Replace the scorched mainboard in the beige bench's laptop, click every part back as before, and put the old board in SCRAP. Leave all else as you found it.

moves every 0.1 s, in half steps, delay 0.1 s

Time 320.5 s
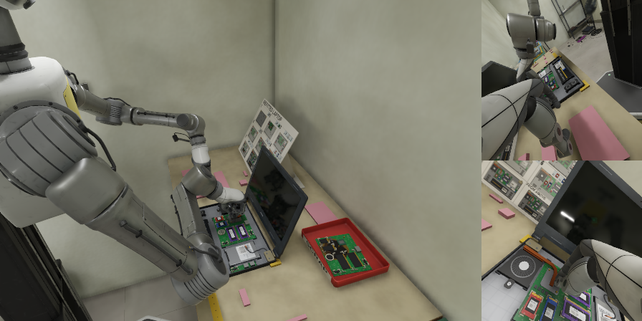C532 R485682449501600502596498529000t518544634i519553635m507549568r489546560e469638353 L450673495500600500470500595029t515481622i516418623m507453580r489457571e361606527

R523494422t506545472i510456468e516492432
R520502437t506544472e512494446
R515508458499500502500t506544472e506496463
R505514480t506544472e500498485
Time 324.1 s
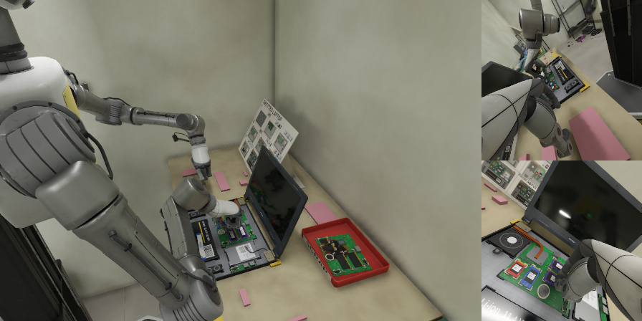C532 R480681435502600502596498529000t517540631i519551634m507548573r489544565e467639337 L450672495500600500470500595029t515481622i516418623m507453580r489457571e360606527

R448496575m500500497r500501497e480506587
R455500565499500502500i500503501r500501498e478504576
R467504547499500502500t503515494i503483491m500500501r500501501
R483510523t499497501i499505501m500499510r500499509
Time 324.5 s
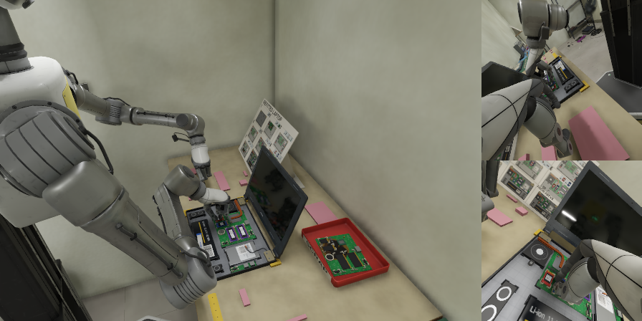C532 R469681450501600500595499530000t517538632i519550634m507548570r489545562e462641356 L450673495500600500470500595029t515481622i516418623m507453580r489457571e360605527

R493516506t499496502
R499518497
R500518496t500500501
R500522496t500502500i500502501
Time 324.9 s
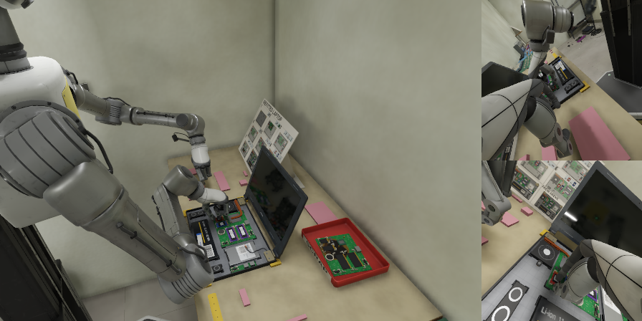C532 R469684451501600500595499530001t516534634i518555635m507547580r489544571e461641357 L450672494500600500470500595029t515481622i516418623m507453580r489457571e361605527

R499528497t501503500i500502501
R497530497
Rt500502500i499504501
Rt500502500i499504501
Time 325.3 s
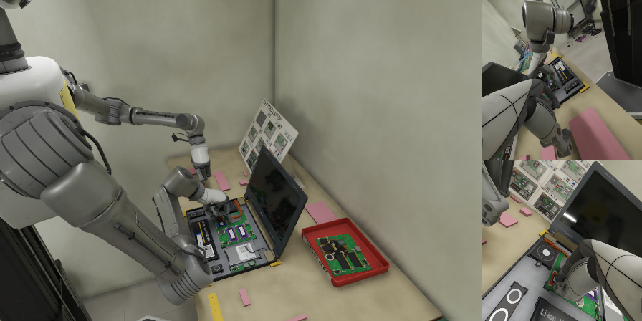C532 R469684452502600502595498530000t516536634i519552634m507547580r489544571e460641357 L450672494500600500470500595029t515481622i516418623m507453580r489457571e361605527

Rt500503500
R495526496t500503501i499503502
R495510496t500504501
R499492493500500500500t501505500e507498499
R507484479500500500500t501507500
